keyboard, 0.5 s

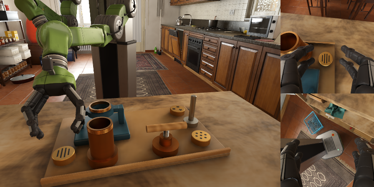R -363 173 858, 46 88 -5, -69 33 -64, 126, tips 18 -74 147, 18 74 147, -18 74 147, -18 -74 147. L -189 236 350, 18 72 -67, -97 0 -25, 64, tips 18 40 147, 18 -40 147, -18 -40 147, -18 40 147. Base. Camera 328, 0 39 92, 100 0 0

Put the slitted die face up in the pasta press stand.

L> d8 f40 s9 x6 thumb 0 -2 0 index 0 1 0 middle 0 1 0 ring 0 -1 0
